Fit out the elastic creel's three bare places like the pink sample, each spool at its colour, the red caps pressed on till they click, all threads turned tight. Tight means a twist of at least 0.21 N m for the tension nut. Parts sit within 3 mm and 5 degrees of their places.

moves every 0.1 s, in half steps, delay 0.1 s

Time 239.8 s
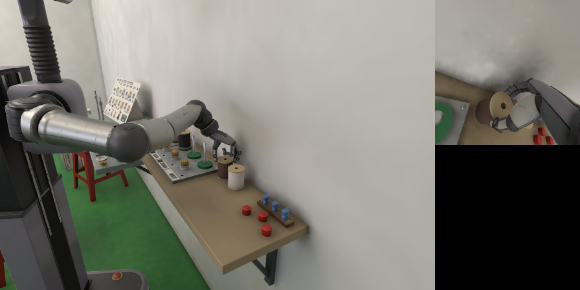C522 R508597458500600501600500500050t513508605i520569606m505570605r492534555e451553389

Rt501511500i500498500m500496499r500500498
Rt501517498i499493499m500493498
Rt501515498r500500497
Rt500517497i499490499m500489498
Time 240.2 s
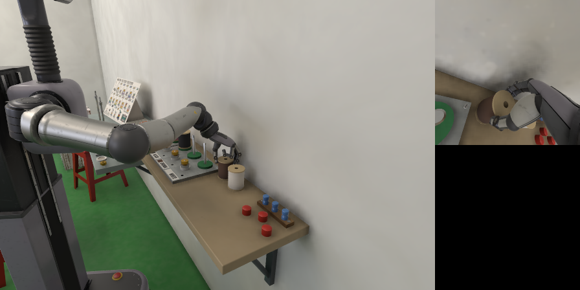C522 R508598458500600500600500500047t513511605i520570605m505571605r492534553e451554389

Rr500500498
Rr500500498
Rr500500498
R498492500
R498482500r500500498
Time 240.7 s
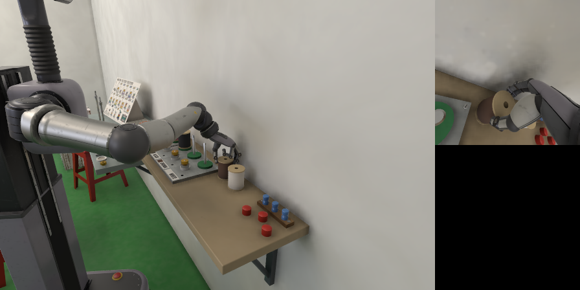C522 R508598458500600500600500500047t513510604i519569605m505570605r492534550e451554389

R498466500
R498456502
R498464502r500501498
R498476502
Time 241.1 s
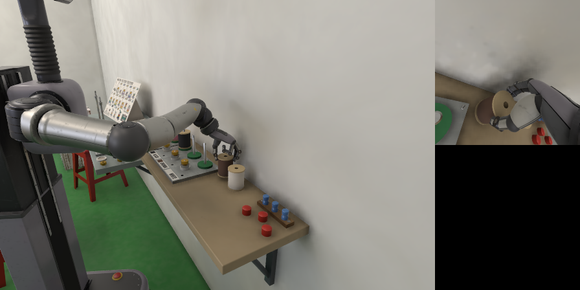C522 R508594458500600501600500500047t513510604i519569605m505570605r492534549e451552389

hold
hold
Rr500501499
hold
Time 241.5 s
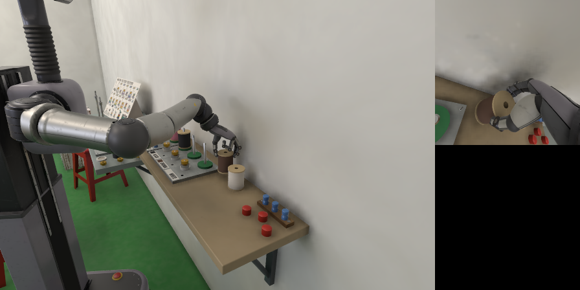C522 R508591458500600501600500500047t513510604i519569605m505570605r492535547e451551389

R498484502498498498500e500498500
R496456504498496500500e500490500
R487420513500490500500e502472502
R474386528500484500500
R455378549500476500500
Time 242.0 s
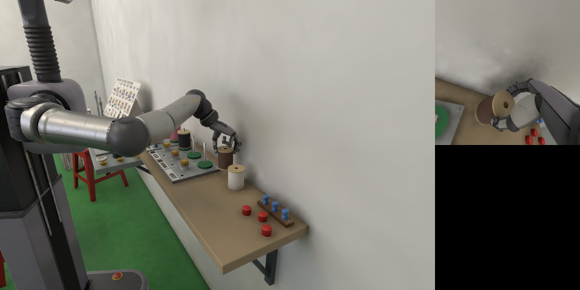C522 R508586458500600500600500502047t513510604i519569605m505570605r492536546e451549389

R432384574500472500500e508446534
R416410597500468500500e511462549
R405440612500468500500e512470559
R399464622500468500500e513480573
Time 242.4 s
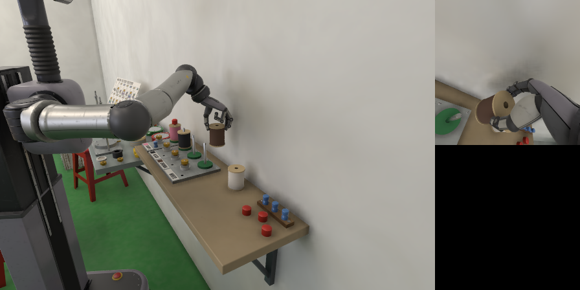C522 R499568468500600500599500516047t513510604i519569605m505570605r492536546e452541393

R400480626498470500500e511486585
R409496618500474500500
R430520595500480500500
R454534563500486500500
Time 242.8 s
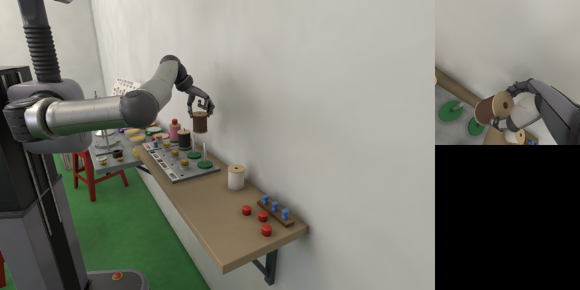C522 R481564489500600500594500534047t513510604i519569605m505569605r492536546e454538408

R476534532
R489524513
R494514504
R496508502
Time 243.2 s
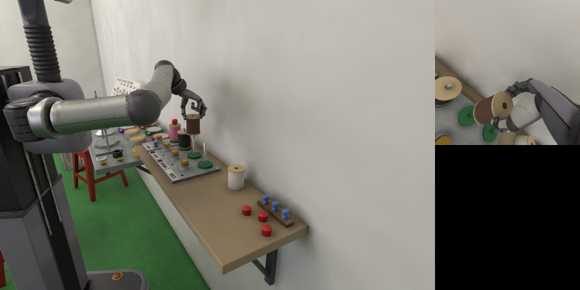C522 R477569495500600500592500538047t513510604i519569605m505569605r492536546e454539411

hold
hold
hold
hold
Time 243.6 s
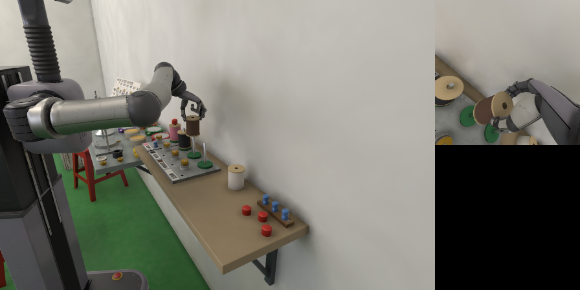C522 R477570495500600500592500538047t513510604i519569605m505569605r492536546e454540411

hold
R500498500
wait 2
R498494500498500496500
R498492502494500494500
R498494502494500494500
R498498504
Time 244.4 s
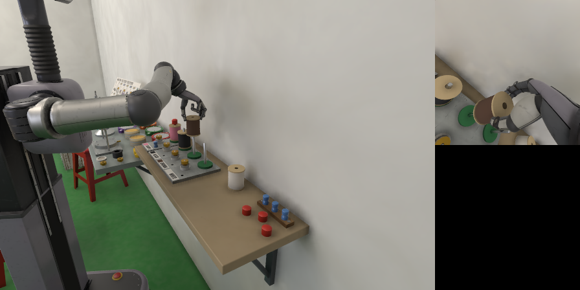C522 R477569495502600498592499538047t513510604i519569605m505569605r492536546e454539411

R498504502
R498512500
R498528500e502520498
R498548500e502528498
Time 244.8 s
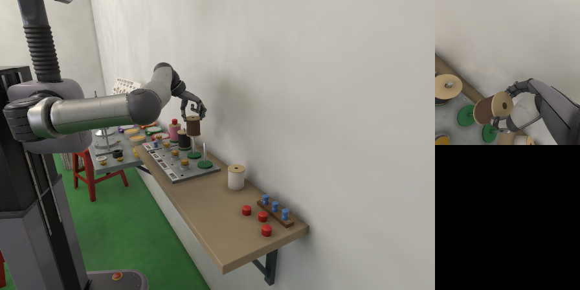C522 R477571495503600497592499538047t513510604i519569605m505569605r492536546e454539412

R498576500e504544496
R498596500e502546492
R498594500e500550498
R498582500e500538496
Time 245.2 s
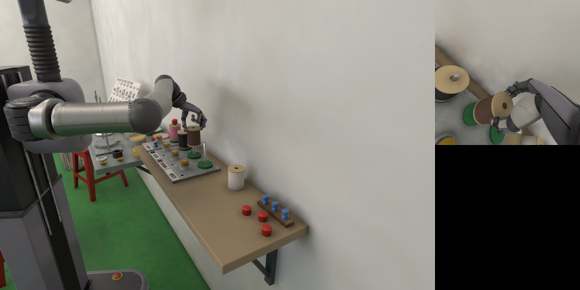C522 R477583495503600497592499538047t513510604i519569605m505569605r492536546e455544411

R498552502e500524498
R498530500e500514498
hold
R498502500
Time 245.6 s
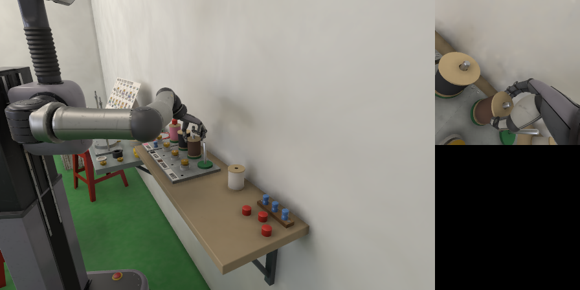C522 R477592495503600497592499538047t513510604i519569605m505569605r492536546e454550411

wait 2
Rt501514499i500494500m500493500
R498498502t500505500i500498500m500498500
Rt500499500i500501500m500501500
Rt500498500i500502500m500502500
R500498500t500497500i500503500m500503500
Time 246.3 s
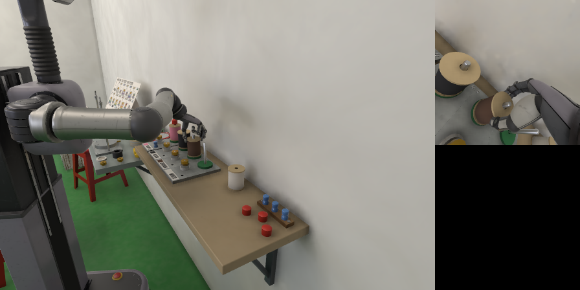C522 R477592495503600497592499538050t512508604i520570605m505570605r492536546e454550411

R500494500t500496500i500504500m500504500
R500478498t500491500i500509500m500509500r500499504
R503460492500502500500r500499505
R524450464500506500500r500499506e500478468
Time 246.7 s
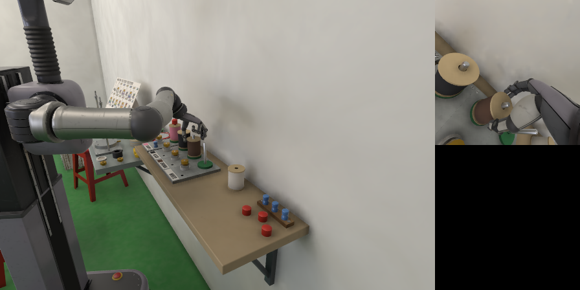C522 R478589495503600497592499538065t512500605i520578606m505578605r492535549e455548411

R546450431502510500500r500499505e498482440
R570468395502514500500r500499504e493492412
R584486375502516502500e486500403
R590502364502518502500e480510401
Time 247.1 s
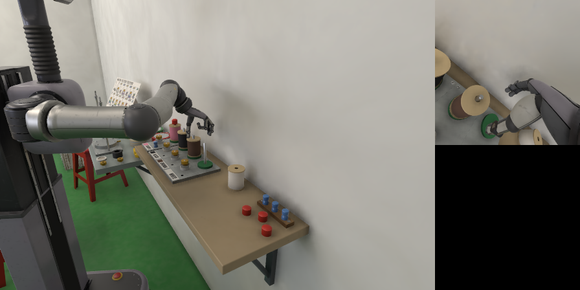C522 R487583481502600498595499532069t512498604i520580605m505580605r492534555e454546399

R594508364502520502500r500500501e476508407
R594510364502520502500e473512416
R594512364502520502500
R592512366502518500500
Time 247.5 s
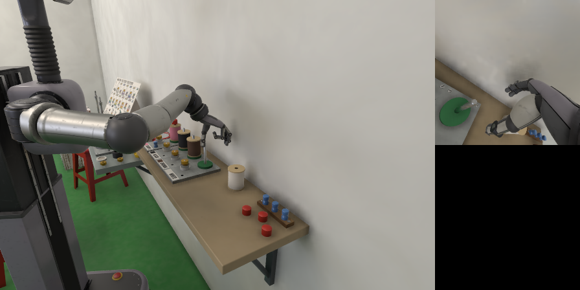C522 R503585459500600499598500521069t512498604i520580605m505580605r492534555e450548385

R586518374502516500500
R566530402502512500500e480516461
R544540433500510500500
R522536465
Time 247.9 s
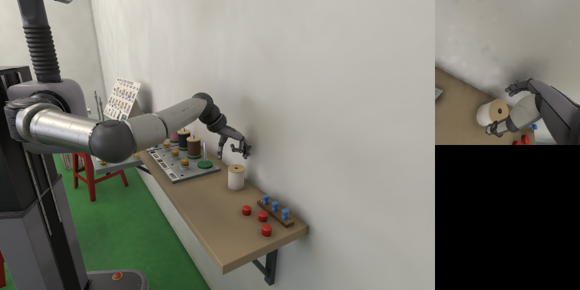C522 R514588443500600500599500514069t512498604i520580605m505580605r492534555e447548378

R509524485
hold
hold
hold
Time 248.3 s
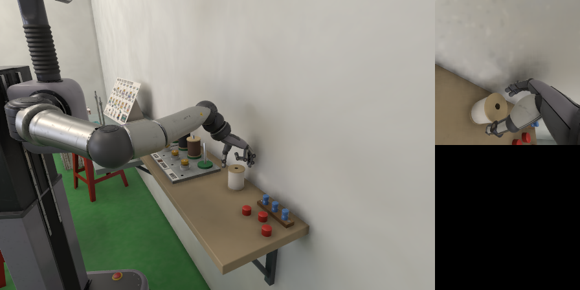C522 R517592440500600500599500512069t512498604i520580605m505580605r492534555e446551377

R498498504
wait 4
R498496504
hold
hold
hold
R496520502t500504500i500496500m500496500
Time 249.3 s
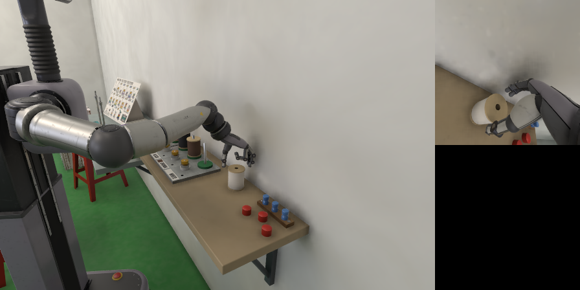C522 R517592440500600500599500512069t512498604i520580605m505580605r492534555e446551377

R496538504t500512500i500488500m500488500
R496540504t500512500m500488500
R498526504t500511500i500489500m500489500
R498512502t500501500i500501500m500500499
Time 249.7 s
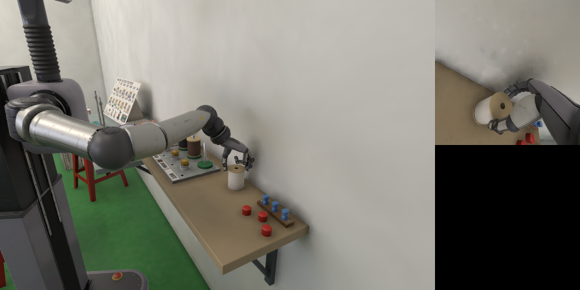C522 R516597440500600500599500513052t512507605i520571605m505571605r492534555e446552377

Rt501507500i500499500m500499499r500500498
Rt501514499i500496500m500496499
Rt501516498i499493499m500494499r500500497
Rt501517498i499490499m500490499
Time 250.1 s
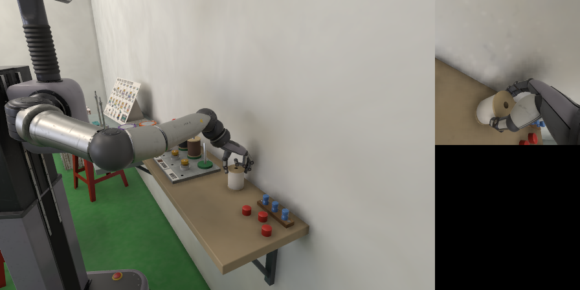C522 R516598440500600500599500512048t513509605i520570606m505570605r492534554e446553378

Ri499489499r500500498
Rm500490499r500500498
R498498502r500500498
R498492502t501518497r500500498
R498482502
R500468502r500500498
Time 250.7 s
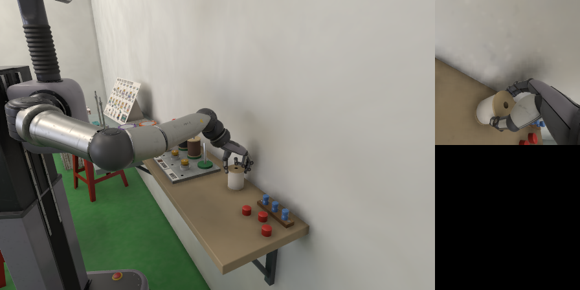C522 R516598440500600500599500512047t513509605i520569605m505568605r492534550e446552378

R498456502e500490498
R498462502
Rr500501499
hold
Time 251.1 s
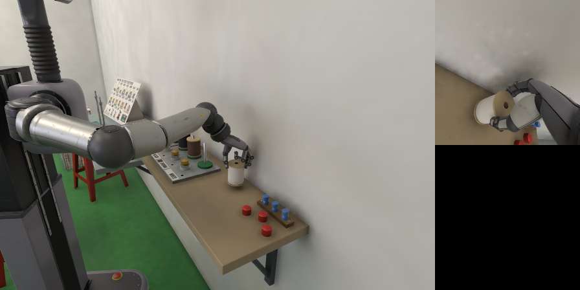C522 R516593440500600500599500512047t513509604i520569605m505568605r492534549e446551377

hold
hold
R493470508500498500500r500501499
R483444521500496500500
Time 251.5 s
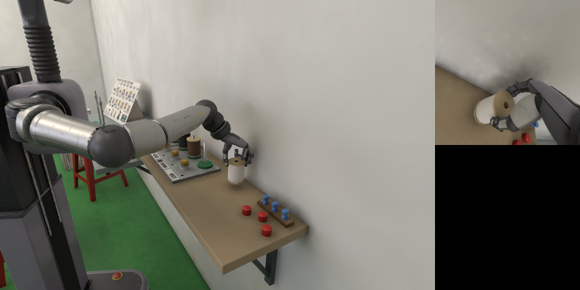C522 R516591440500600500599500513047t513509604i520569605m505568605r492535548e446551377

R463418548500494500500
R441412576500492500500e514462525
R422412597500488500500e516462535
R413418610500486500500e519468543
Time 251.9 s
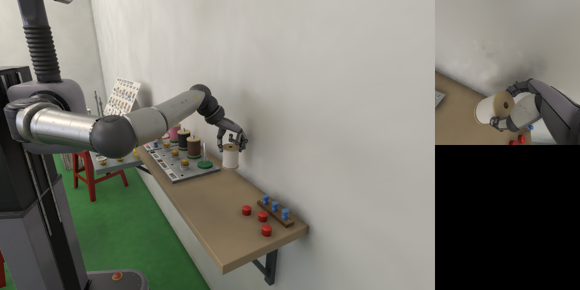C522 R510580448500600500599500516047t513509604i520569605m505568605r492536547e447546379

R409422614500486500500
R409430612500488500500
R422458597500490500500
R439488576
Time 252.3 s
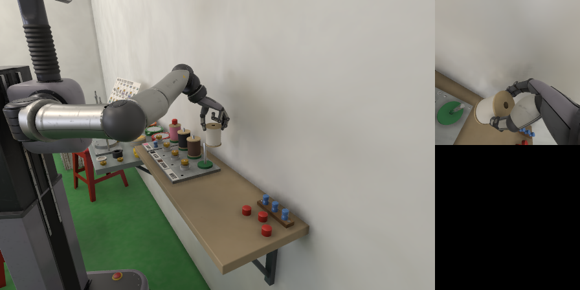C522 R496568466500600500597500523047t513509604i520569605m505568605r492536547e451540387

R461512547e508504528
R479518523e505514514
R493516508
hold
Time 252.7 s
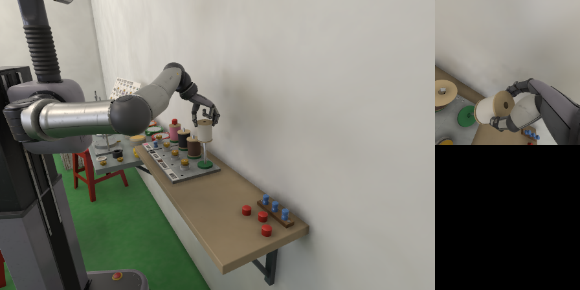C522 R490569473500600500597500525047t513509604i520569605m505568605r492536547e452539394

R498504502500498500500
hold
hold
hold
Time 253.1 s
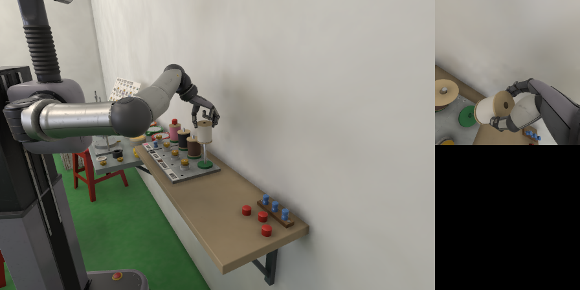C522 R490570473500600500597500526047t513509604i520569605m505568605r492536547e452540393

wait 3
R498500500t500518498i500491499
hold
hold
R498498502496500498500
R496498506492500497500
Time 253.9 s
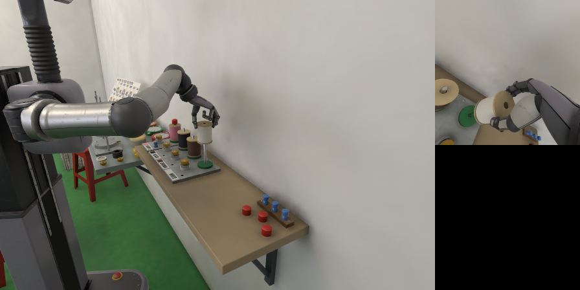C522 R490570473500600500597500526047t512509605i520569605m506568605r492536547e452540393

hold
R496502506
R498506502
R498514500
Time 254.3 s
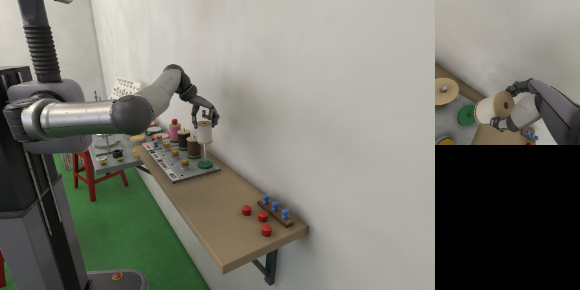C522 R490570474502600497597499526047t512509605i520569605m506568605r492536547e453539395

R498530500
R498548502
R498574502e502540498
R498594502t502518497m499491498
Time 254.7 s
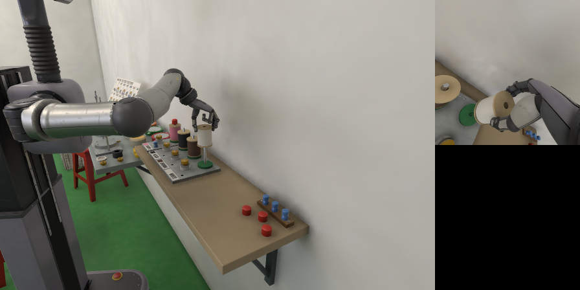C522 R490576474502600497597499526047t512509605i520569605m506568605r492536547e453542394

R498594502
R498580500
R496552500
R496530500
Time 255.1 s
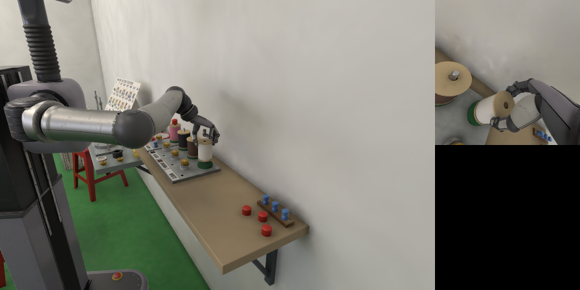C522 R490589474502600497597499526047t512509604i520569605m505568605r492536547e453548394

R498512502
hold
hold
hold
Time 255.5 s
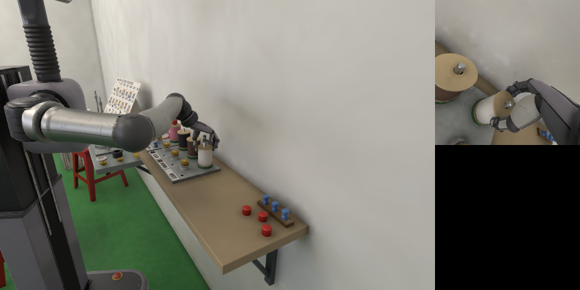C522 R490593474502600497597499526047t512509604i520569605m505568605r492536547e453549394

Rt501509500i499495500m500496500
R498498500t500501500i500500501m500500501
Rt500499500i500502500m500502500
Rt500498500i500503500m500503500
R498496502t500497500i500504500m500504500
R498492502t500493500i500507500m500507500r500499502
R498474502500492500500t500495500i500505500m500505500r500499504e500492498
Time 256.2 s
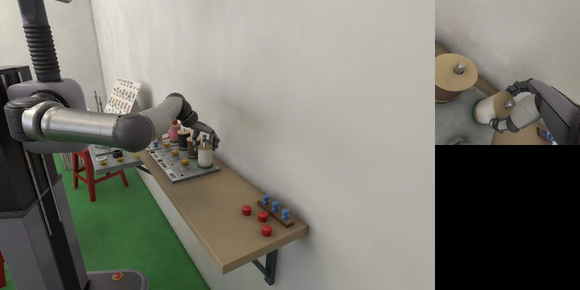C522 R489593474502600497597499526054t512506604i520573606m505572606r492536547e453549394

R498450500500482500500r500498505e497484486
R496422500500458500500r500499505e494474474
R494402498500436500500r500499504
R486398497500420502500r500500503
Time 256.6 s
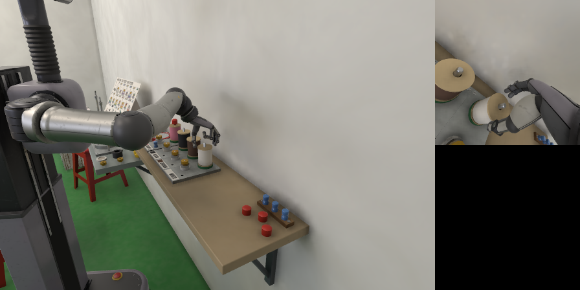C522 R489585474502600497592500538062t512502604i520577606m505576606r492534553e452545391

R476410494502412502500e483474455
R461452490502408502500r500500501e483502457
R453498487502406502500e483530457
R451538487500406502500e486548467
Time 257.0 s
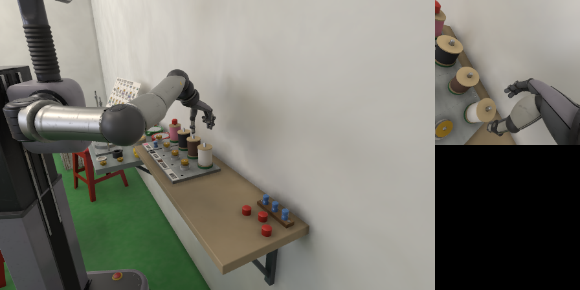C522 R486572473502600498569500573062t512502604i520577606m505576606r492534555e450542385

R455560489500406502500
R459572490500406502500
R459578490502406502500e494558498
R459586490502406502500e497560508
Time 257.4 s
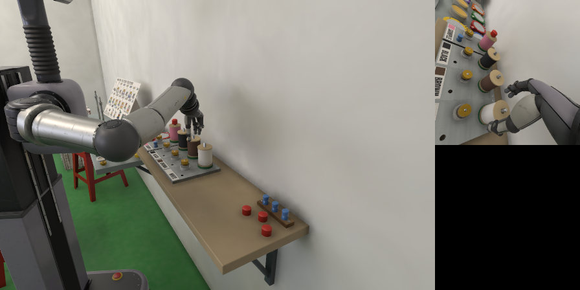C522 R479580470501600499523501597062t512502604i520577606m505576606r492534555e448550380

R459592490502408502500e499560518
R465594492502420502500e499552520
R474586496500436500500e499546522
R484562497500460500500e499530514
